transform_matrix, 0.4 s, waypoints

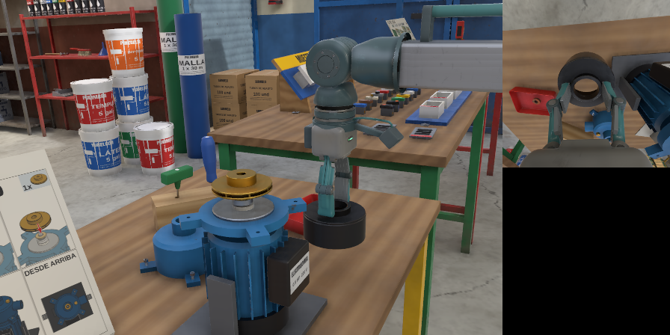R 754 -10 146, 0 0 -100, 3 100 0, 53. Base. Camera 490 680 451, 50 -81 -31, -86 -51 -5
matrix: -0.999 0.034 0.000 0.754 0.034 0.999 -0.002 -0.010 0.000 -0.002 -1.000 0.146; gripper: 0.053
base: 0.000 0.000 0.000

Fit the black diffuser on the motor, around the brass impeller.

matrix: -0.999 0.035 -0.001 0.779 0.035 0.999 0.000 0.057 0.001 0.000 -1.000 0.295; gripper: 0.044
